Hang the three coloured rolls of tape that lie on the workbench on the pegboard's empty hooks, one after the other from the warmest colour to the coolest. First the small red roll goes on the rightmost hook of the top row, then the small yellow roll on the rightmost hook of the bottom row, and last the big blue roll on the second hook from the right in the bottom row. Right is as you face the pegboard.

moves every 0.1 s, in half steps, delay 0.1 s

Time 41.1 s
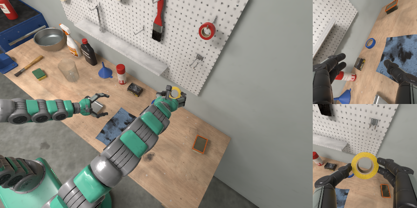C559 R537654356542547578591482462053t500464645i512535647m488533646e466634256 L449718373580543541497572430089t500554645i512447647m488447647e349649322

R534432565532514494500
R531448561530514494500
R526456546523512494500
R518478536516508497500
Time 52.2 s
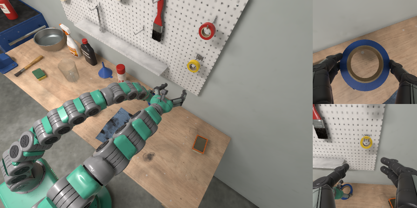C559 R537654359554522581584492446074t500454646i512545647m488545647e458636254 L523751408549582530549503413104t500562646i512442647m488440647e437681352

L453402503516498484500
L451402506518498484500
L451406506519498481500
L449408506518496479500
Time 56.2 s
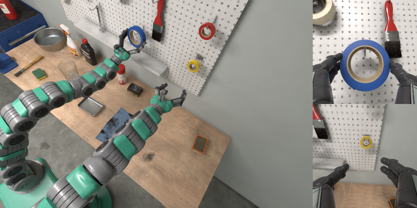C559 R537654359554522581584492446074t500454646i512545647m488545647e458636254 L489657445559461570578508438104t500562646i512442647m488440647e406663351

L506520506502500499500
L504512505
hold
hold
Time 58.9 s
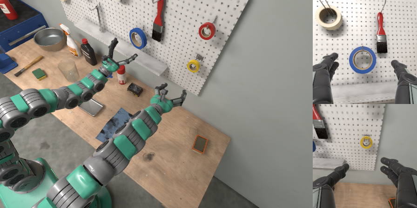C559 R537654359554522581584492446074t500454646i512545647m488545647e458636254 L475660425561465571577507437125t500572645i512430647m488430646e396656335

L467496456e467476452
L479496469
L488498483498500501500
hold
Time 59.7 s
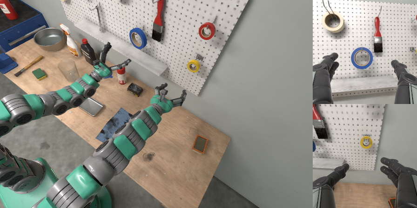C559 R537654359554522581584492446074t500454646i512545647m488545647e458636254 L468659416563468571577508436125t500572645i512430647m488430646e388650325

hold
hold
hold
hold
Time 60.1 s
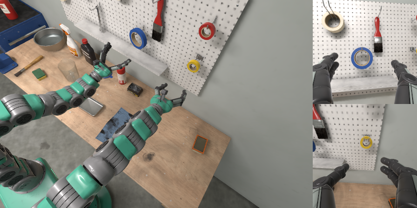C559 R537654359554522581584492446074t500454646i512545647m488545647e458636254 L468659416563468571577508436125t500572645i512430647m488430646e388650325

done
